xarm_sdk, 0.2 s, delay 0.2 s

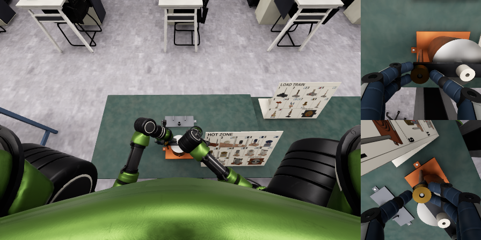R 302 -72 193, -1 0 -100, -88 47 1, 26, tips 0 -22 144, 12 20 146, -12 21 146. L 301 83 192, -1 1 -100, -9 -100 -1, 27, tips 0 23 145, 12 -21 146, -12 -22 146. Base. Head 0 66. Camera 91 0 968, 41 0 -91, 0 -100 0
right.set_servo_cartesian([302.3, -72.1, 192.8, 179.7, -0.4, -118.3])
right.set_gripper_position(173)
right.move_thumb(0.0, -22.2, 143.9)
right.move_index(11.5, 20.2, 145.7)
right.move_middle(-11.5, 20.9, 146.0)
left.set_servo_cartesian([301.0, 83.1, 192.1, -179.4, 0.7, -4.9])
left.set_gripper_position(182)
left.move_thumb(0.0, 22.9, 144.6)
left.move_index(11.5, -20.8, 146.4)
left.move_middle(-11.5, -21.5, 146.3)
base.move(0.0, 0.0, 0.0)
head.move(-0.1, 65.8)

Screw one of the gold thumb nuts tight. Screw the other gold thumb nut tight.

right.set_servo_cartesian([301.8, -70.7, 192.5, 179.6, -0.3, -67.2])
right.set_gripper_position(181)
right.move_thumb(0.0, -25.2, 145.0)
right.move_index(11.5, 20.2, 146.1)
right.move_middle(-11.5, 20.8, 145.9)
left.set_servo_cartesian([301.4, 83.1, 192.7, -179.3, -0.1, 46.9])
left.set_gripper_position(177)
left.move_thumb(0.0, 22.3, 145.5)
left.move_index(11.5, -19.3, 146.4)
left.move_middle(-11.5, -19.6, 146.2)
base.move(0.2, 0.1, 0.0)
